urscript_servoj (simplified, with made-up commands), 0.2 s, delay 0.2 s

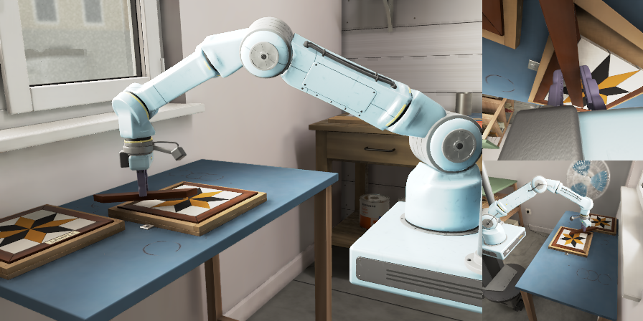R joints -35 56 -23 65 1 75 -47, 654 271 847, -1 1 -100, 61 -79 -1, 24. Torso joints 441. Camera -136 1040 1146, 54 -81 -22, -84 -55 -4
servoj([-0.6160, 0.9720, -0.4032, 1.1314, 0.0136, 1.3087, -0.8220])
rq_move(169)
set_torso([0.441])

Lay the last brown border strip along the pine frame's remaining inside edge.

servoj([-0.5072, 0.9648, -0.3094, 1.1158, -0.0736, 1.3050, -1.1533])
rq_move(191)
